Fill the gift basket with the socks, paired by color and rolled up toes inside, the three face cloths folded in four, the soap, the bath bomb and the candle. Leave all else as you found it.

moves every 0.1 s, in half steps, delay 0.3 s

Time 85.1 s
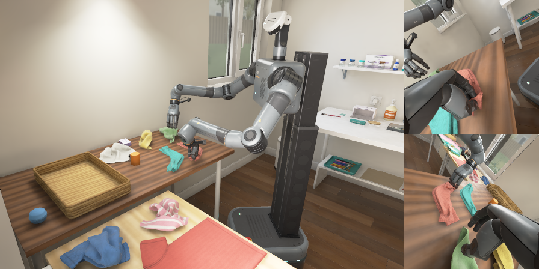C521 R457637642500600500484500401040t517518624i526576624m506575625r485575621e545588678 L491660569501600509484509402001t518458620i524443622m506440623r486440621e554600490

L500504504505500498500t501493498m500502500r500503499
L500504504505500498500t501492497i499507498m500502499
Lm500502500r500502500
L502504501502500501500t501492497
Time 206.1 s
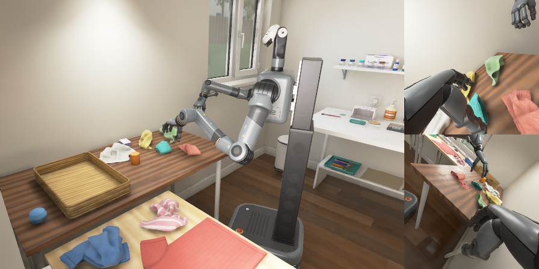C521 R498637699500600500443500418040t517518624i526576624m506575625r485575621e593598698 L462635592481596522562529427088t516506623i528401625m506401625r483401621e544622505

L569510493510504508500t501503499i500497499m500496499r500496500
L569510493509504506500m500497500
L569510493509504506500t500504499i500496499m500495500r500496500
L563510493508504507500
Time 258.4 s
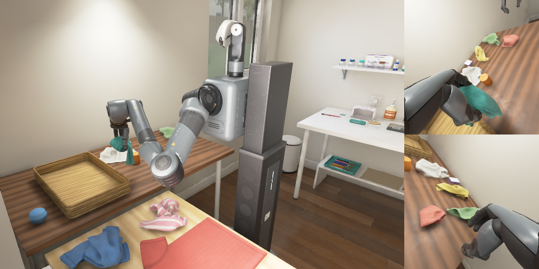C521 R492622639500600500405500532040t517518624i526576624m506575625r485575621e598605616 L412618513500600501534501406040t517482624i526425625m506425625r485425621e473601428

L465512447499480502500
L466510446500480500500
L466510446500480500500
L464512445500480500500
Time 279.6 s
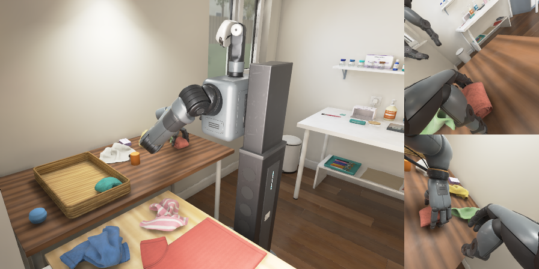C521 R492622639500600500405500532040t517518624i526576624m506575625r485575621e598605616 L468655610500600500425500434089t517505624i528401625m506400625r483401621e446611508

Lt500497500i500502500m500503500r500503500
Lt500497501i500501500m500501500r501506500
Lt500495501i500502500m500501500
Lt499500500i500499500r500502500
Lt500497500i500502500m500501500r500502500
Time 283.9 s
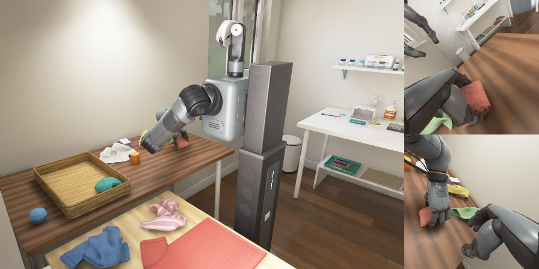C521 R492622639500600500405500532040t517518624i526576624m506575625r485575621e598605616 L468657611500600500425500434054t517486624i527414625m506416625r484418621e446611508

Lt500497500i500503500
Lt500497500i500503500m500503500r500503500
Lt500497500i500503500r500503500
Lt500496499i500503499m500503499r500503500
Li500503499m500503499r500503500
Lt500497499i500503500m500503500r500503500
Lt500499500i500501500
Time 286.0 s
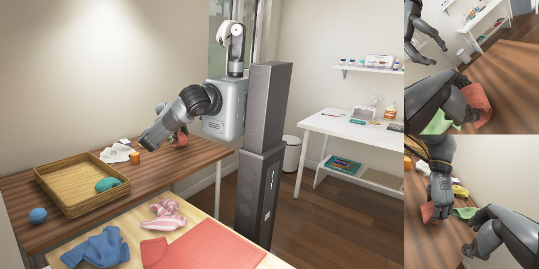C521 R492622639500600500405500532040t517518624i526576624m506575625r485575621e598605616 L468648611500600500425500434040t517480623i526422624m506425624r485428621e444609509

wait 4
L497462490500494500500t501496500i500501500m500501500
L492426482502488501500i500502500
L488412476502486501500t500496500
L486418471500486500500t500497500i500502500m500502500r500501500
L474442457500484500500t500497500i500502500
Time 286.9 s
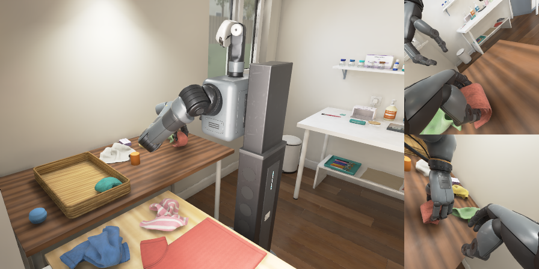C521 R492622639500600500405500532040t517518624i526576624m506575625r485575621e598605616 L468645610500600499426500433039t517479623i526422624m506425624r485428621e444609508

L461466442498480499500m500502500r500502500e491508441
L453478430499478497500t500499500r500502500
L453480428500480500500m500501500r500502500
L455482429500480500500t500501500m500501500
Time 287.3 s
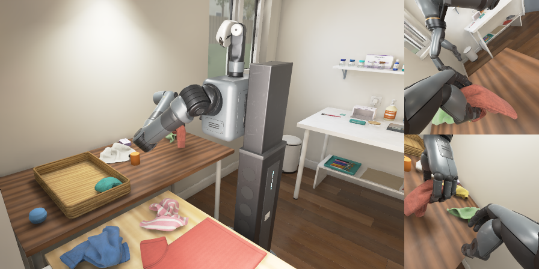C521 R492622639500600500405500532040t517518624i526576624m506575625r485575621e598605616 L464629603500600501434500425033t517475623i526424624m506427624r485429621e439607502

L454482430498478499500r500501500
L454480430498478499500
L453480430500480500500t500501500
L453480430500480500500
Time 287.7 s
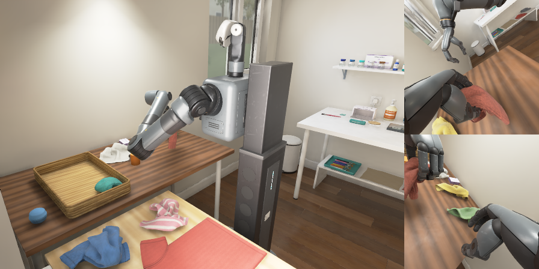C521 R492622639500600500405500532040t517518624i526576624m506575625r485575621e598605616 L454624588500600501447501415031t517474623i526425624m506428624r485431621e438608486

L454482430498478499500
L457488429497476501500e522496433
L458494426497474501500
L459496424498472499500
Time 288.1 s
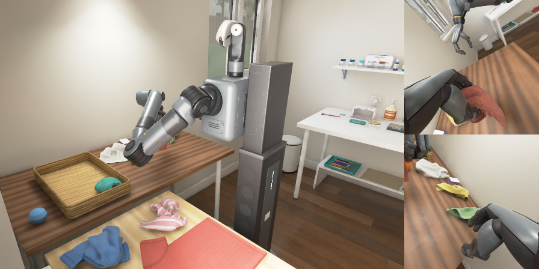C521 R492622639500600500405500532040t517518624i526576624m506575625r485575621e598605616 L443619571500600501463501407033t517476623i526425624m506428624r485432621e440606466

L462496423500472500500
L461498424500472500500
L460498426498472499500
L460498426498472499500
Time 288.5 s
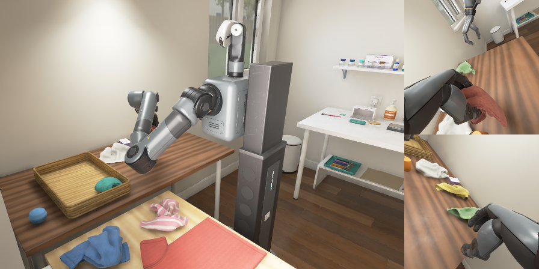C521 R492622639500600500405500532040t517518624i526576624m506575625r485575621e598605616 L435618557500600501480501402033t517476623i526425624m506428624r486432621e446605454

L460498426498472499500
L461496424499472502500e552506467
L459496424499472502500
L461498424498472499500
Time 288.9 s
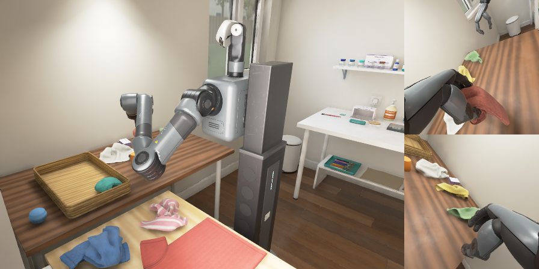C521 R492622639500600500405500532040t517518624i526576624m506575625r485575621e598605616 L426617540501600501502501400033t517476623i526425624m506428624r485432621e456605441

L459498424498472499500
L458498426498472499500
L460498426500472500500
L461500431500478500500
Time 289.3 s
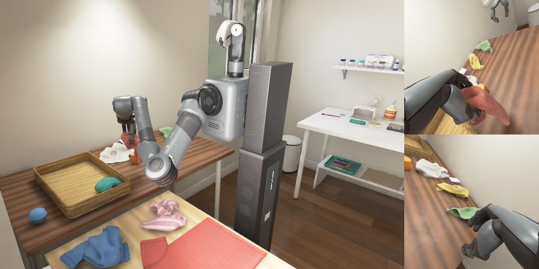C521 R492622639500600500405500532040t517518624i526576624m506575625r485575621e598605616 L417616524500600501523501403033t517476623i526425624m506428624r486432621e468606434

L458506436498482499500
L455508439497484501500
L455508439499484502500
L458506438500484500500
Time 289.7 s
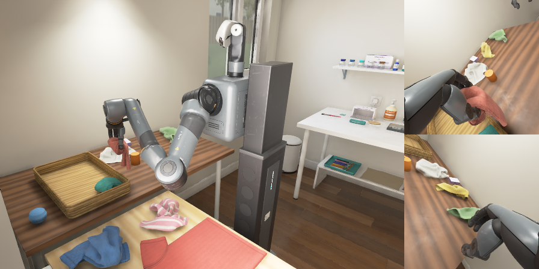C521 R492622639500600500405500532040t517518624i526576624m506575625r485575621e598605616 L409616508500600501541501409033t517476623i526425624m506428624r486432621e476606431

L460506439500484500500
L459506441500484500500
L457506440500486500500
L458506438497486501500
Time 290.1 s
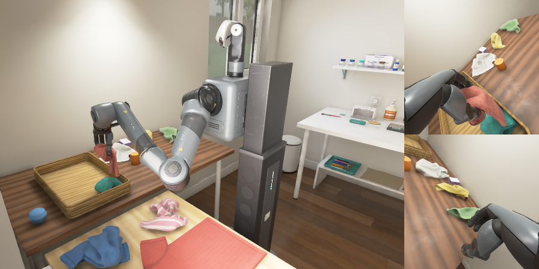C521 R492622639500600500405500532040t517518624i526576624m506575625r485575621e598605616 L399618494500600501552500415033t517476623i526425624m506428624r486432621e478606430

L457510440497484501500
L457528444500484500500
L460548450500488500500
L462558450500488500500
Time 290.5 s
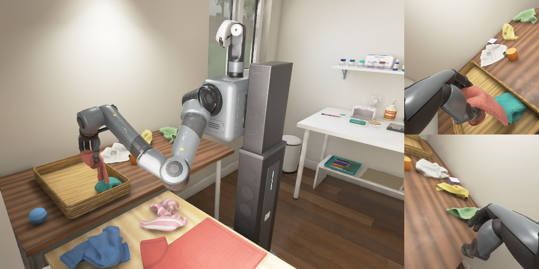C521 R492622639500600500405500532040t517518624i526576624m506575625r485575621e598605616 L390619481500600501561500421033t517476623i526425624m506428624r486432621e478605429

L465554454499488502500
L479532472
L493510491
hold
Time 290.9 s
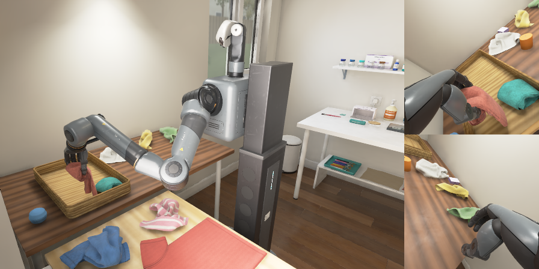C521 R492622639500600500405500532040t517518624i526576624m506575625r485575621e598605616 L381628469501600501569500428033t517476623i526425624m506428624r486432621e478606430

hold
hold
hold
hold
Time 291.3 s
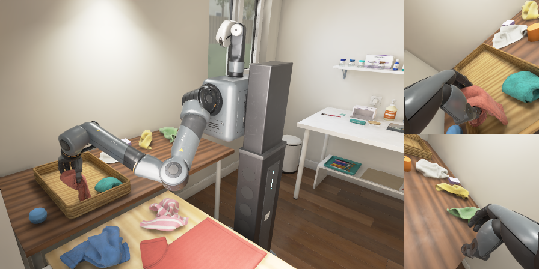C521 R492622639500600500405500532040t517518624i526576624m506575625r485575621e598605616 L378632466500600500571500430033t517476623i526425624m506428624r486432621e478607431

hold
hold
hold
hold
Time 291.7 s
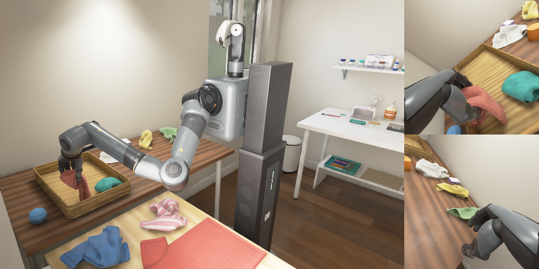C521 R492622639500600500405500532040t517518624i526576624m506575625r485575621e598605616 L378632466500600500571500430033t517476623i526425624m506428624r486432621e478607431

hold
hold
hold
L494512498
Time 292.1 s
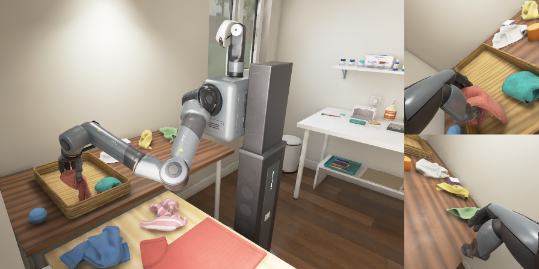C521 R492622639500600500405500532040t517518624i526576624m506575625r485575621e598605616 L378632466500600500571500430033t517476623i526425624m506428624r486432621e478607430

L491522494
L498526499
L506524507
L509522510
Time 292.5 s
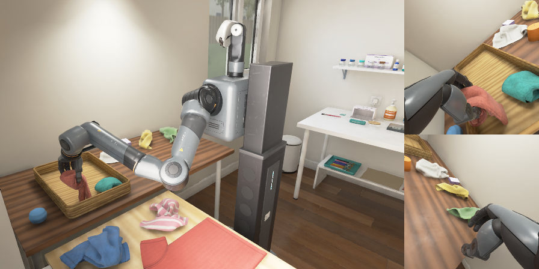C521 R492622639500600500405500532040t517518624i526576624m506575625r485575621e598605616 L378634465500600500571500430033t517476623i526425624m506428624r486432621e477607431

L511522511
L511522511498500499500
L511520511
L511520511
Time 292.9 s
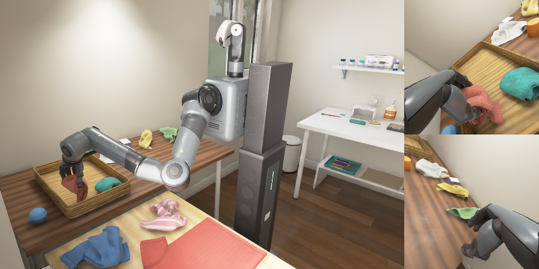C521 R492622639500600500405500532040t517518624i526576624m506575625r485575621e598605616 L378639466500600500571500430033t517476623i526425624m506428624r486432621e479608432

L513518511
L512518513
L510520513
L513524511
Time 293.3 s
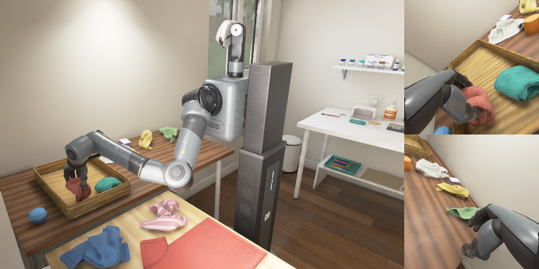C521 R492622639500600500405500532040t517518624i526576624m506575625r485575621e598605616 L381643469500600500571499430033t517476623i526425624m506428624r486432621e481610432

L515524512
L514524514
L512524513
L508516507
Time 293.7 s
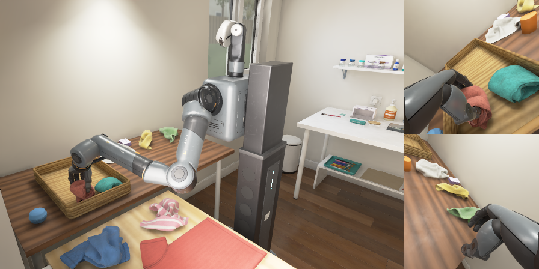C521 R492622639500600500405500532040t517518624i526576624m506575625r485575621e598605616 L383648471500600500571500430033t517476623i526425624m506428624r486432621e484612433

hold
hold
hold
hold
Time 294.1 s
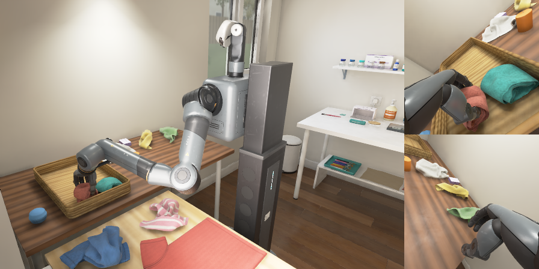C521 R492622639500600500405500532040t517518624i526576624m506575625r485575621e598605616 L386652474500600500571500430033t517476623i526425624m506428624r486432621e487613434

L501502503
L505504504
L506506507
L506508507
L504510506
L505508504502500501500
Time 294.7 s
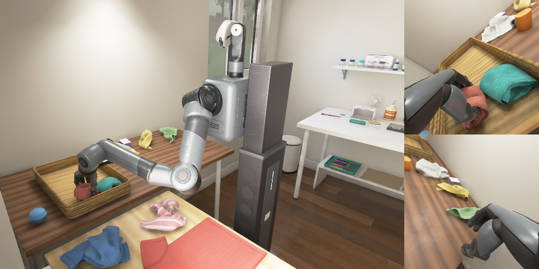C521 R492622639500600500405500532040t517518624i526576624m506575625r485575621e598605616 L386653474500600500571500430033t517476623i526425624m506428624r486432621e487613434

L505508504
L506508507
L508506507
L508502507
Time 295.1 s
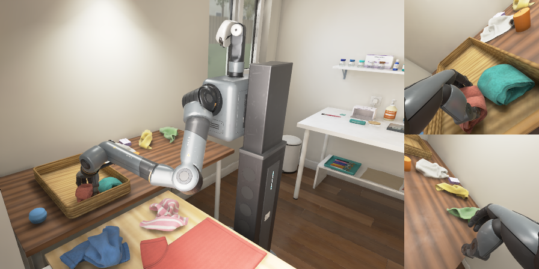C521 R492622639500600500405500532040t517518624i526576624m506575625r485575621e598605616 L388655476500600500571500430033t517476623i526425624m506428624r486432621e489614435

L508500507
L507500509
L509502510
hold
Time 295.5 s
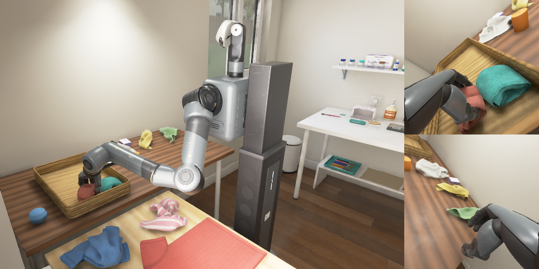C521 R492622639500600500405500532040t517518624i526576624m506575625r485575621e598605616 L389656477500600500571500430033t517476623i526425624m506428624r486432621e490614435

L504500501
hold
hold
hold
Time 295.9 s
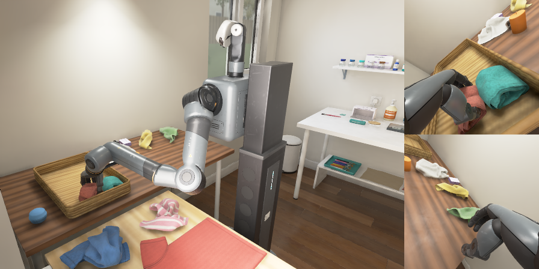C521 R492622639500600500405500532040t517518624i526576624m506575625r485575621e598605616 L390656479500600500571500430033t517476623i526425624m506428624r486432621e491615436

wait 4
Lt500501500
Lt500502500i500499500m500499500r500498500
Lt500505500m500497500r500495500
Lt500506500m500495500r499492500
hold
hold
Lt500503500i500498500m500498500r500497500
Lt500504500i500497500m500497500r500497500
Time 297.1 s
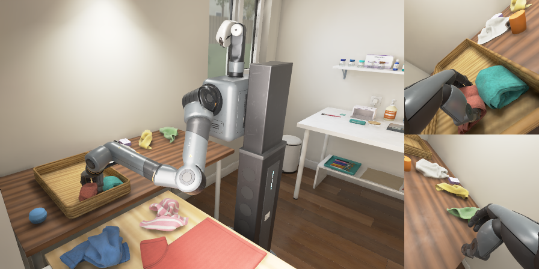C521 R492622639500600500405500532040t517518624i526576624m506575625r485575621e598605616 L390656478500600500571500430038t517480623i526424624m506426624r485427621e491615436

hold
hold
Lt500502500i500497500m500498500r500498500
Lt500503500m500498500r500497500
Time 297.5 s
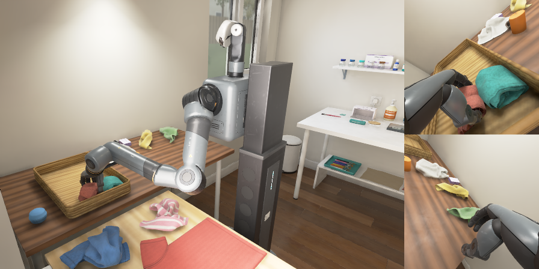C521 R492622639500600500405500532040t517518624i526576624m506575625r485575621e598605616 L390656478500600500571500430046t517485623i526422624m506422624r485421621e491615436

Lm500498500
hold
Lt500502500i500498500m500498500r500498500
Lt500502500i500497500m500497500r500498500
Lr500498500
hold
Lt500502500i500498500m500498500r500498500
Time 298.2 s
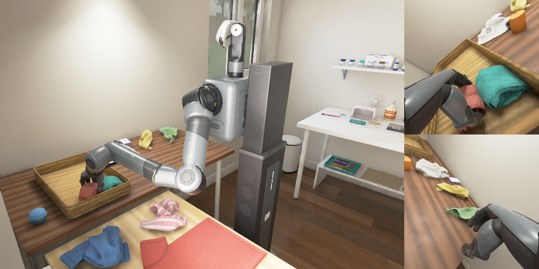C521 R492622639500600500405500532040t517518624i526576624m506575625r485575621e598605616 L390656478500600500571500430053t517488623i527419624m506418624r484418621e491615436

Lt500503500i500497500m500497500r500497500
hold
hold
Lt500502500i500499500m500499500r500499500
Lt500503500i500497500m500498500r500497500
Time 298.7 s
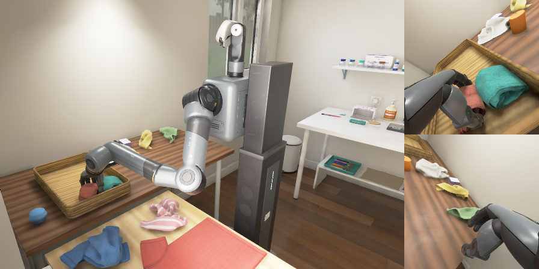C521 R492622639500600500405500532040t517518624i526576624m506575625r485575621e598605616 L390656478500600500571500430061t517492623i527414624m506414624r484414621e491615436

Lm500498500
hold
hold
hold
Lt500502500i500499500m500498500r500499500
Lt500503500i500498500m500497500r500498500
Lr500498500
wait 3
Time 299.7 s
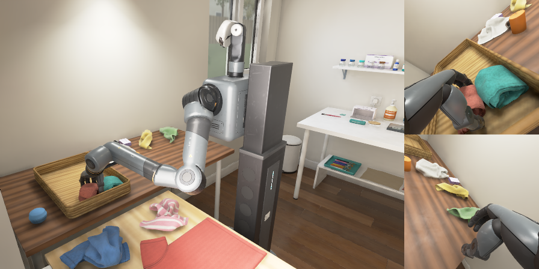C521 R492622639500600500405500532040t517518624i526576624m506575625r485575621e598605616 L390656478500600500571500430070t516496623i528410624m506410624r484410621e491615436

Lt500501500i500498500m500499500r500498500
Lt500503500i500497500m500497500r500497500
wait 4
Lt501502500i500498500m500499500r500498500
L498502499t501503500i500497500m500498500r500497500
Lm500498500
L500500500
Li500499500m500498500r500499500
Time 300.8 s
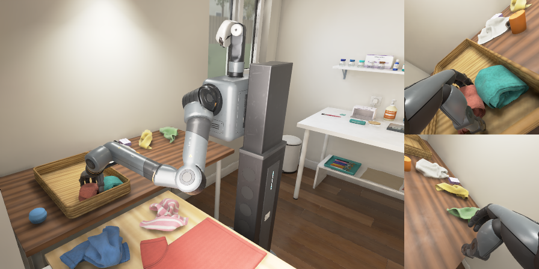C521 R492622639500600500405500532040t517518624i526576624m506575625r485575621e598605616 L390656478500600500571500430079t517501623i528405624m506405624r483405621e491615436

Lt500502500i500498500m500497500r500498500
Li500498500r500498500
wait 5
L500490500498500499500t500501500i500499500m500499500r500499500
L500480500
L500474500r500499500
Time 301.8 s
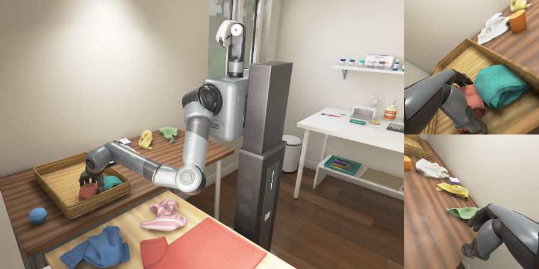C521 R492622639500600500405500532040t517518624i526576624m506575625r485575621e598605616 L390656478500600500571500430087t517505623i528401624m506401624r483402621e491615436

L500474500t500501500i500499500m500499500r500499500
L500476500r500499500
L500476500m500499500r500498500
L500476500m500499500
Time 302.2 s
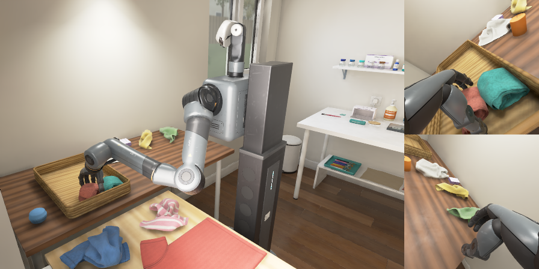C521 R492622639500600500405500532040t517518624i526576624m506575625r485575621e598605616 L390652478500600500571500430089t517506623i528400624m506401624r483401621e490614435

L500474500
L499464504
L496452509
L495446513
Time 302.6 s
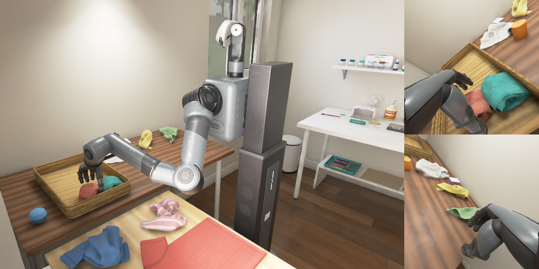C521 R492622639500600500405500532040t517518624i526576624m506575625r485575621e598605616 L390647478500600500571500430091t517507623i529400624m506399624r483399621e489613434

L495446513
L495446513
L495450513
L497468507
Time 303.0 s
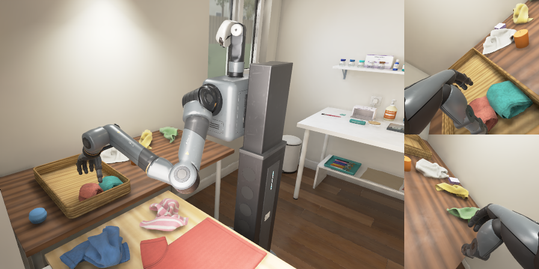C521 R492622639500600500405500532040t517518624i526576624m506575625r485575621e598605616 L389636480500600499571500430091t517507623i529400624m506399624r483399621e486611432

hold
hold
hold
hold
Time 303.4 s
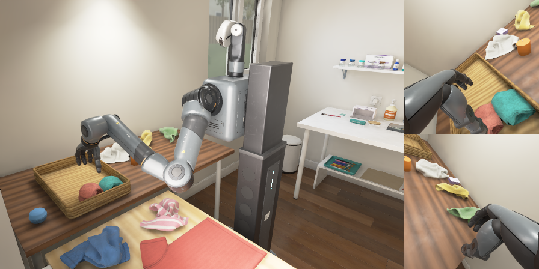C521 R492622639500600500405500532040t517518624i526576624m506575625r485575621e598605616 L389628482500600500571500430091t517507623i529400624m506399624r483399621e481609432

hold
L500502500
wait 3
R497502507500502500500 L515494532t500496501i500502501m500501500r500503500
R494504515500504500500 L531490564t500493501i500504501m500502500r501507500
R493506519500506500500 L537488575t500495500i499506500m500505500r500504500e494512515
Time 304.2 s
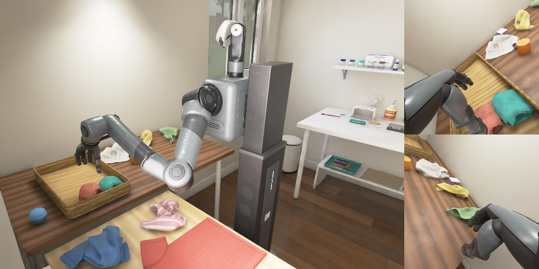C521 R492622639500600500405500532040t517518624i526576624m506575625r485575621e598605616 L388628482500600500571500430091t517507623i529400624m506399624r483399621e481609432

R492506520500506500500 L537488575t500496500i500504500m500505500r500504500
R491506518500504500500 L535488574t500496499i500503499m500505500r500504500
R492506516500504500500 L534488572t500495500i500504500m500505500
R492506516500506500500 L536488572t500495500i500504500m500505500r500504500
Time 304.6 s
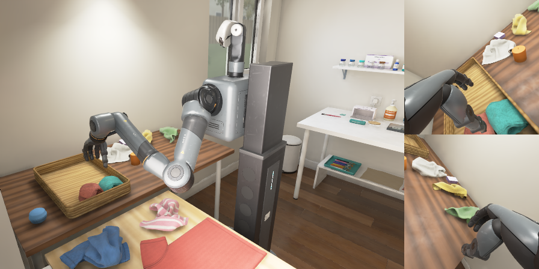C521 R491622641500600500406500535040t517518624i526576624m506575625r485575621e597605617 L394627493500600499571499430082t517502624i528404625m506401624r483404621e481611433

R493506519500506500500 L535486574t500494500i499505500m500505500r500504500
R493506519500504500500 L535486574t500495500i500505500m500505500r500504500
R491504518500504500500 L535490574t500495500i500505500m500505500r500504500
R491504518500506500500 L536496577503502499500i500505500m500505500r500504500
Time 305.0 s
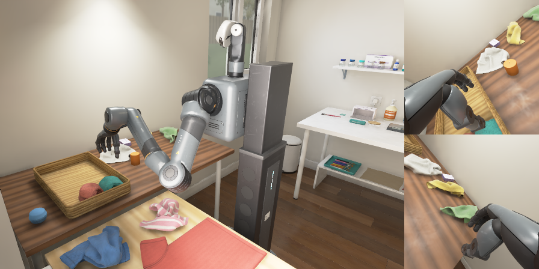C521 R489624645500600500408500539040t517518624i526576624m506575625r485575621e594606618 L402624511500600499571500430071t517496624i528409625m506409624r483409621e476613437

R492504516 L538500579t500497500i500502500m500501500r501506500
R492506516502504501500 L539502582500504500500t500494500i500503500m500501500
R492506516502504501500 L537504581500504500500t500497500i500503500m500504500
R493506517500506500500 L537504581501504498500t500497500m500502500r500502500
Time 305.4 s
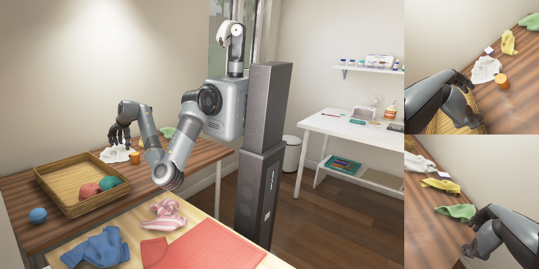C521 R487625649500600499409500542040t517518624i526576624m506575625r485575621e591606619 L410622527500600500571500429059t517491623i527415625m506415624r484414621e468614443

R493504517 L537504581501504498500m500502500r500502500
R492504516500504500500 L537504581502504501500r500502500
R492504516500504500500 L539504582502504501500t500496500i500503500m500502500r500503500
R493504517500506500500 L539502582500506500500t500499500m500504500
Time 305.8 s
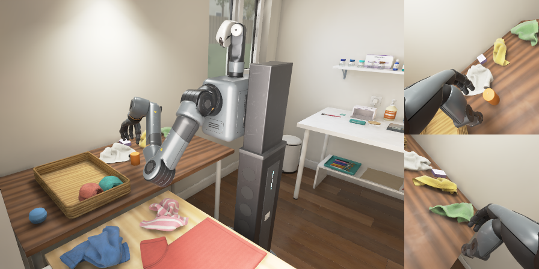C521 R485626653500600500411500545040t517518624i526576624m506575625r485575621e589606620 L418623545501600499569499427053t517487623i527418625m506417624r484418621e459616453

R493504517 L537502581t500497500m500501500r500503500
R492506516500504500500 L537504581501504498500t499500500i500502500m500502500
R492506516500506500500 L539506582503504499500t500499500i500501500
R491506518 L539512580502504501500t500496500i500503500m500502500
